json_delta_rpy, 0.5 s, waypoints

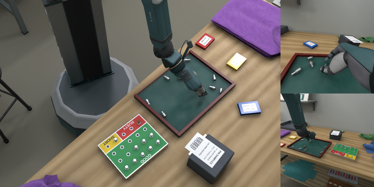R 593 341 39, 12 54 -83, 99 -7 10, 12, tips 15 27 125, 16 66 126, 7 43 74. Camera 1164 -145 1133, -50 19 -84, 38 93 -1

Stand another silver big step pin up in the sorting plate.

{"arm": {"position": {"x": -3.8, "y": 4.6, "z": 3.3}, "rotation": {"roll": -41.3, "pitch": -10.5, "yaw": 39.5}, "grip": 0.10, "thumb": {"thumb_x": 0.0, "thumb_y": 1.5, "thumb_z": -1.0}, "index": {"index_x": 0.0, "index_y": -3.0, "index_z": -1.0}, "middle": {"middle_x": 0.0, "middle_y": 0.0, "middle_z": -1.1}}}
